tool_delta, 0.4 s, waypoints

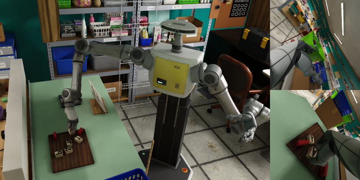R -351 1145 1296, -20 97 -14, 49 -2 -87, 23, tips 14 22 134, 17 75 135, 7 47 72, -11 44 64. L 495 731 896, -92 -12 -37, -33 -24 91, 104, tips 9 10 133, 25 -112 135, 6 -113 135, -11 -113 131. Base. Camera 1199, 3 53 85, 100 -6 0

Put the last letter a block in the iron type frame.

R509439450495500478485t501514498i501488497m500501496r500501497 L500500500500500500500 B501500500
